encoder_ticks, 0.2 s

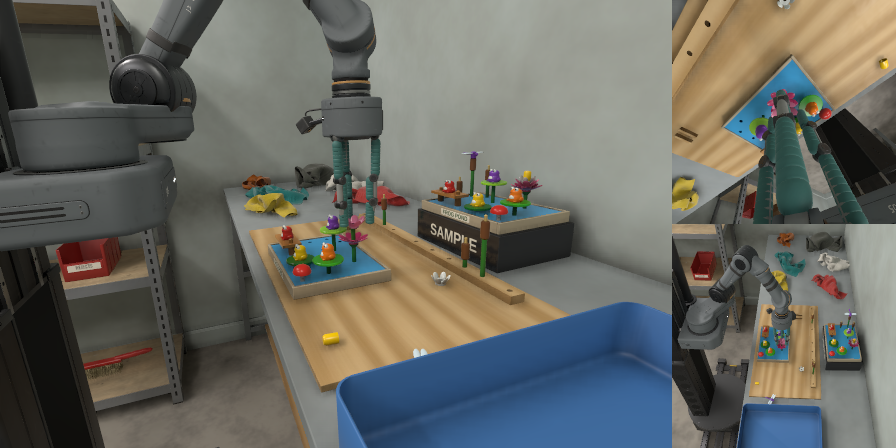R joints -55 77 27 117 -11 43 -33, 452 9 116, -1 0 -100, 0 -100 0, 40. Torso joints 762. Base. Camera 220 -595 279, 30 92 -26, 95 -32 -5
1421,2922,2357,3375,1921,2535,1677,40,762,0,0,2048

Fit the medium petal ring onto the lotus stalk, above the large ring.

1419,2924,2366,3377,1925,2522,1680,34,762,0,0,2048
